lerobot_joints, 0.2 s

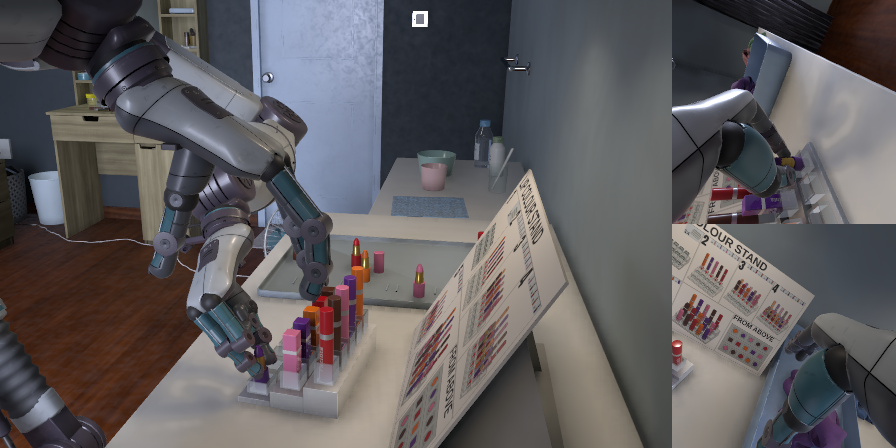R joints 106 76 -85 136 -127 72 -114, 581 -280 253, 0 0 -100, 100 0 0, 119, tips 21 -14 152, 30 130 154, 6 130 155. L joints 72 39 -84 127 23 -47 -10, 525 -85 51, 58 -9 -81, 7 100 -6, 2, tips 21 -41 153, 24 -72 156, 9 -55 82. Torso joints 475. Base. Camera 793 -796 462, -22 93 -30, 97 23 0
{"right_j1.pos": 105.6, "right_j2.pos": 75.5, "right_j3.pos": -85.3, "right_j4.pos": 135.7, "right_j5.pos": -126.9, "right_j6.pos": 72.1, "right_j7.pos": -114.3, "right_grip.pos": 100, "right_thumb_x.pos": 21.3, "right_thumb_y.pos": -13.6, "right_thumb_z.pos": 151.9, "right_index_x.pos": 29.9, "right_index_y.pos": 129.6, "right_index_z.pos": 153.6, "right_middle_x.pos": 5.7, "right_middle_y.pos": 130.3, "right_middle_z.pos": 154.5, "left_j1.pos": 71.6, "left_j2.pos": 39.4, "left_j3.pos": -83.5, "left_j4.pos": 127.0, "left_j5.pos": 23.2, "left_j6.pos": -47.2, "left_j7.pos": -9.6, "left_grip.pos": 2, "left_thumb_x.pos": 21.2, "left_thumb_y.pos": -40.9, "left_thumb_z.pos": 153.0, "left_index_x.pos": 24.3, "left_index_y.pos": -72.3, "left_index_z.pos": 155.5, "left_middle_x.pos": 9.0, "left_middle_y.pos": -55.3, "left_middle_z.pos": 82.2, "t1.pos": 475.4, "forward.pos": 0.0, "left.pos": 0.0, "turn_left.pos": 0.0}

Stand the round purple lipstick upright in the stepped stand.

{"right_j1.pos": 105.6, "right_j2.pos": 75.5, "right_j3.pos": -85.3, "right_j4.pos": 135.7, "right_j5.pos": -126.9, "right_j6.pos": 72.1, "right_j7.pos": -114.3, "right_grip.pos": 100, "right_thumb_x.pos": 21.2, "right_thumb_y.pos": -13.5, "right_thumb_z.pos": 151.9, "right_index_x.pos": 30.0, "right_index_y.pos": 129.5, "right_index_z.pos": 153.6, "right_middle_x.pos": 5.7, "right_middle_y.pos": 130.2, "right_middle_z.pos": 154.5, "left_j1.pos": 71.6, "left_j2.pos": 39.4, "left_j3.pos": -83.5, "left_j4.pos": 127.0, "left_j5.pos": 23.2, "left_j6.pos": -47.2, "left_j7.pos": -9.6, "left_grip.pos": 3, "left_thumb_x.pos": 21.3, "left_thumb_y.pos": -40.5, "left_thumb_z.pos": 152.7, "left_index_x.pos": 24.2, "left_index_y.pos": -73.1, "left_index_z.pos": 155.3, "left_middle_x.pos": 9.0, "left_middle_y.pos": -55.3, "left_middle_z.pos": 80.3, "t1.pos": 475.4, "forward.pos": 0.0, "left.pos": -0.1, "turn_left.pos": 0.0}
